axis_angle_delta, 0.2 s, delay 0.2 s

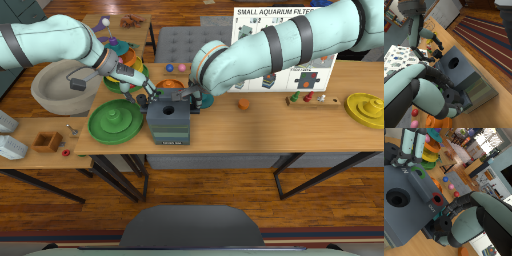R 432 -11 171, 0 0 -100, 98 20 1, 33, tips 12 17 104, 20 62 105, 5 62 105. L 429 147 171, 0 0 -100, -12 99 0, 33, tips 13 -16 104, 20 -62 105, 5 -63 106. Base. Head 0 54. Camera 82 1 547, 55 0 -83, 0 -100 0

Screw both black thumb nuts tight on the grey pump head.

right position: 0.0 0.0 -0.1; rotation: -0.01 0.01 1.00 19.4; gripper: 3.4; thumb: 0.0 -0.1 0.0; index: 0.0 0.1 0.0; middle: 0.0 0.1 0.0
left position: 0.0 0.2 0.0; rotation: 0.03 0.01 1.00 12.7; gripper: 3.4; thumb: 0.0 0.1 0.0; index: 0.0 0.0 0.0; middle: 0.0 0.0 0.0
base: 0.0 0.0 0.0
head: -0.1 -0.1
